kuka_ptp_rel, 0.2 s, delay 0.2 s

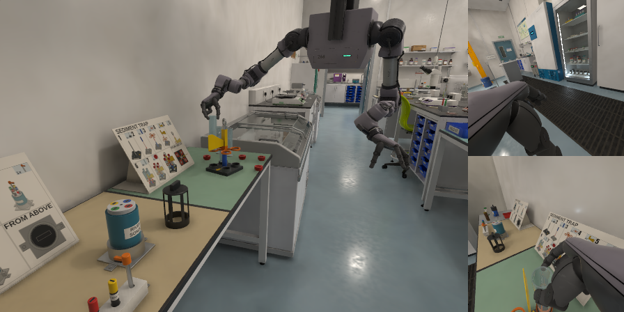R joints -17 55 112 35 -42 75, 480 -449 1075, 30 48 -82, 81 -59 -5, 21, tips 14 20 124, 22 68 125, 5 44 63, -12 42 56, -28 40 51. L joints -29 4 122 134 67 -82, 325 315 931, 44 12 -89, -16 -96 -21, 96, tips 15 12 123, 26 -105 124, 5 -106 125, -16 -106 122, -40 -102 103. Torso joints 629. Base. Camera 1521 395 1284, -79 -54 -29, -57 82 0

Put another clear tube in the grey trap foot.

R: PTP_REL {A1 -0.04, A2 -0.13, A3 -0.01, A4 -0.10, A5 0.02, A6 -0.05}
R: GRIP(5.7)
